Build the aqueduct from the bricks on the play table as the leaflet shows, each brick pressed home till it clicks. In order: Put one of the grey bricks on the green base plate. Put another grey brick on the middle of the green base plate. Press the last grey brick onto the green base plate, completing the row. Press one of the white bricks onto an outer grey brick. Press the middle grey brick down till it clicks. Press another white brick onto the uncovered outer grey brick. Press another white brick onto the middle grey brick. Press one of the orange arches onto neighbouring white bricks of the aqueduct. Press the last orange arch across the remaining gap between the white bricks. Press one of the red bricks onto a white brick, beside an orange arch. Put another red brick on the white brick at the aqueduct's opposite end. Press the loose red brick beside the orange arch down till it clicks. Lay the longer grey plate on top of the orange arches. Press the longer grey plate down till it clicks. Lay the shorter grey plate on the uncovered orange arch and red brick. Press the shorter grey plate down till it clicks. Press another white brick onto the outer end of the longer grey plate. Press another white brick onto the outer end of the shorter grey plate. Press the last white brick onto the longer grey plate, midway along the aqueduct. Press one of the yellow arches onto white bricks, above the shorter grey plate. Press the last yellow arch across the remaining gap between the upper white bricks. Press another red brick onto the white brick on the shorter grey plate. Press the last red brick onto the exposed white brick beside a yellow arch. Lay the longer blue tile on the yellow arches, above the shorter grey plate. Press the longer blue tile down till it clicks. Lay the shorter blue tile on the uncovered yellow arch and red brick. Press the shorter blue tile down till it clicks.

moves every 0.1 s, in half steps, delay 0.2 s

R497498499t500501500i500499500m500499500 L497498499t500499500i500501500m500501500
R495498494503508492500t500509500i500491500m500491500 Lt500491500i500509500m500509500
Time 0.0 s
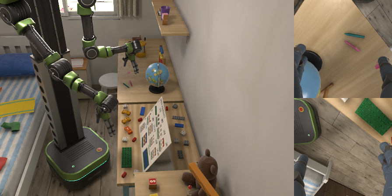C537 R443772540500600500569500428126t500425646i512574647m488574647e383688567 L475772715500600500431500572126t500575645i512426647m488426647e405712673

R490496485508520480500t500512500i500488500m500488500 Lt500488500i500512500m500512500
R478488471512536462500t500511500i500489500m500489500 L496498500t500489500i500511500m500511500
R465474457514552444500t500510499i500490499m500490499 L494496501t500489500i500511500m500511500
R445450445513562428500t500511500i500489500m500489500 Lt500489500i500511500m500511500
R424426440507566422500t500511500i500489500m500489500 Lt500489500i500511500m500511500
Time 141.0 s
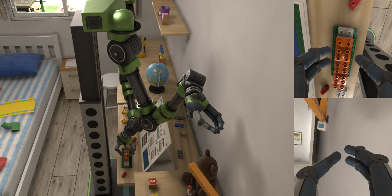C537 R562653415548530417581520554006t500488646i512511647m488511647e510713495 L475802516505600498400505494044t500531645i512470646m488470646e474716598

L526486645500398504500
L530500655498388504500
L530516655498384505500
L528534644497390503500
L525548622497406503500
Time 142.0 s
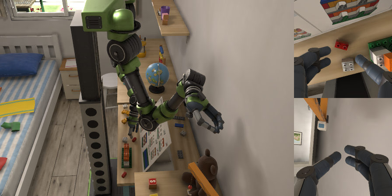C537 R562653416548530417581520554006t500488646i512511647m488511647e510713495 L485805560500600500466500406044t500531645i512470646m488470646e458716649

hold
hold
L497500501
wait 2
L496520498
L496538498499500497500
L496548498
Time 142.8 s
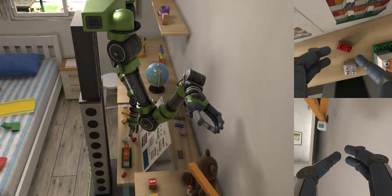C537 R562653416548530417581520554006t500488646i512511647m488511647e510713495 L485808562500600500469500405044t500531645i512470646m488470646e457715649

L496544498
L498532499
L498522499
hold
hold
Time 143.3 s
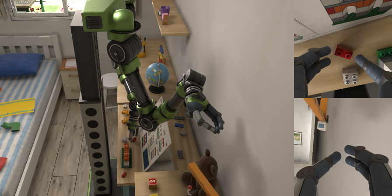C537 R563653416548530417581520554006t500488646i512511647m488511647e510713495 L485816561501600500469500405044t500531645i512470646m488470646e459717646

hold
Lt500496500i500503500m500503500
Lt500488500i500511500m500511500
hold
Lt500496500i500503500m500503500
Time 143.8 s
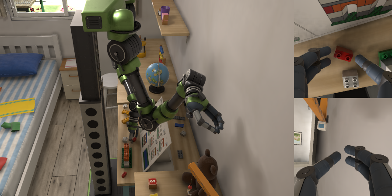C537 R562653416548530417581520554006t500488646i512511647m488511647e510713495 L485818561501600500469500405041t500530645i512471646m488472646e460717645

Lt500496498i500503499m500502499
Lt500491497i500507498m500505498
Lt500486495i500512497m500510497
Lt500488496
Li500515496m500507499
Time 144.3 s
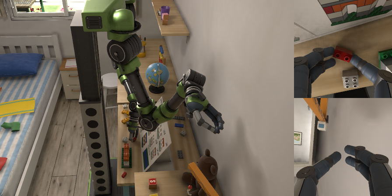C537 R562653416548530417581520554006t500488646i512511647m488511647e510713495 L485818561501600500469500405024t500520644i512477646m488481645e460717645

Lt500490497i500516495
Li500517495
hold
hold
L499494502
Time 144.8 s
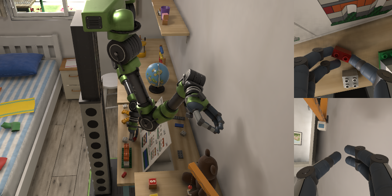C537 R562653416548530417581520554006t500488646i512511647m488511647e510713495 L485817561501600500469500405018t500518644i512476647m488490643e460717645

L499486502
L497474501
L496462500500502500500
L491448491500516500500t500489497i500518495m500501500
L485436480503536499500
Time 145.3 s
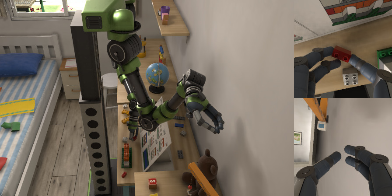C537 R563653416548530417581520554006t500488646i512511647m488511647e510713495 L485815561501600500469500405018t500518644i512476647m488490643e459716646

L477434463503562497500
L467438451504584495500
L462448442505596493500
L460456441505600493500t500491497i500517494
L462476444503590493500t500492497m500499500
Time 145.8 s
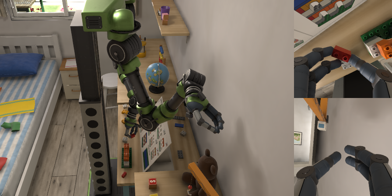C537 R562653416548530417581520554006t500488646i512511647m488511647e510713495 L481803555503600501438503422017t500517644i512476647m488491643e461717645

L463496451502576495500
L470518465502550496500
L477532477501528498500
L487528490t500490497i500518495m500501500
Lt500489496i500518494
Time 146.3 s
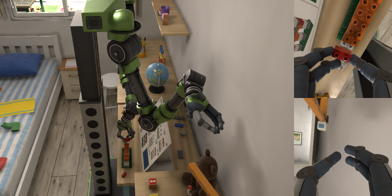C537 R562653415548530417581520554006t500488646i512511647m488511647e510713495 L474801545508600500406508465018t500518645i512476647m488490643e467719633

hold
hold
L497500501t500490497
hold
hold
L499504497497500501500
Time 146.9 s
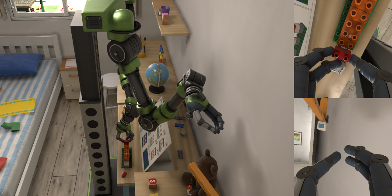C537 R563653416548530417581520554006t500488646i512511647m488511647e510713495 L473804544508600500406508468017t500518645i512476647m488491643e468720630

L498508495
L498508495t500491497i500517494m500499500
L497508497
L499506497
L498508499
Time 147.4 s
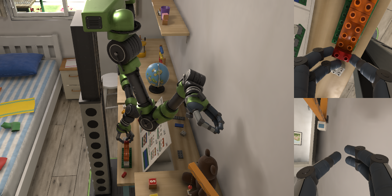C537 R562653415548530417581520554006t500488646i512511647m488511647e510713495 L473804543508600499406507468017t500518645i512477647m488491643e468720629

L499508502
L498508504
hold
hold
hold
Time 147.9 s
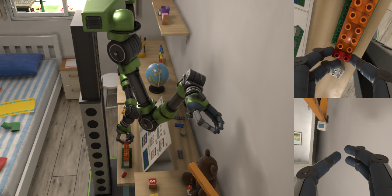C537 R562653415548530417581520554006t500488646i512511647m488511647e510713495 L473806543508600499406507468018t500518645i512477647m488490643e468720628

L498508504t500490497i500518494m500501500
L498512504
hold
L498508504
hold
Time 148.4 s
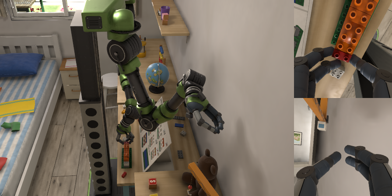C537 R562653415548530417581520554006t500488646i512511647m488511647e510713495 L473807543508600499406507468018t500518645i512477647m488491643e468720628

hold
L499504502t500495499i500509498
L497502501t500501500i500501500
L498500499t500502500i500499500m500498500
Lt500503500i500498500m500497500
L499500502t500503500i500497500m500495500
Lt500508500i500492499m500487501
Lt500510501i500492500m500484503
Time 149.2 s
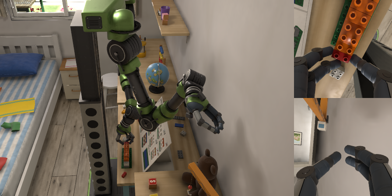C537 R563653416548530417581520554006t500488646i512511647m488511647e510713495 L473807542508600499406507468021t500520645i512474647m488490643e469720628

Li500496500m500486503
Li500501500m500491502
Lt500502500i500502500m500495501
L497492501m500497500
L497480501
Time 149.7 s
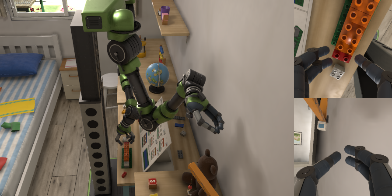C537 R562653415548530417581520554006t500488646i512511647m488511647e510713495 L473807542508600499406507468043t500531646i512468647m488473646e468720628

L498464504
L501448512500498500500
L511442535500490500500
L523444571499478502500
L536454608499468502500
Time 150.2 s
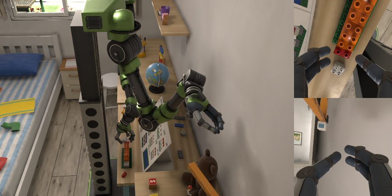C537 R563653415548530417581520554006t500488646i512511647m488511647e510713495 L473802543508600499406507468045t500532646i512469647m488470646e468720630

L542460632499462502500
L546466643500458500500
L546468647502456501500
L546470643502456501500
L545472636500458500500
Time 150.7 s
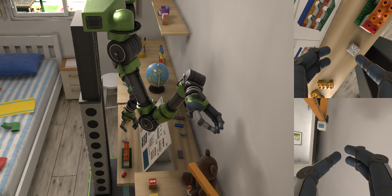C537 R563653416548530417581520554006t500488646i512511647m488511647e510713495 L481792563506600499414505449045t500532646i512469647m488470646e458716649

L546474628500460500500
L548478620500462500500
L553482613502464501500
L559488605502466501500
L564492598502468501500
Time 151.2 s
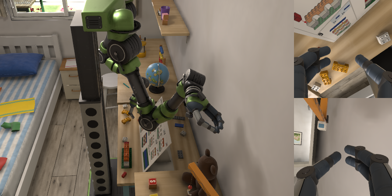C537 R562653416548530417581520554006t500488646i512511647m488511647e510713495 L490787590505600501433503426045t500532646i512469647m488470646e430707649

L564496583502472501500
L557502569502476501500
L555504555500480500500
L550508546500482500500
L554510541500482500500
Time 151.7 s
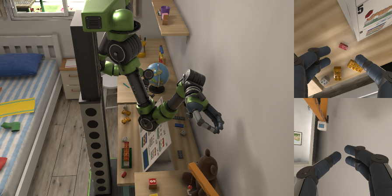C537 R562653415548530417581520554006t500488646i512511647m488511647e510713495 L502785609503600501450503413045t500532646i512469647m488470646e426709622

L555512539500480500500
L560516537500480500500
L563520536499478502500
L565524535499478502500
L569526537500474500500
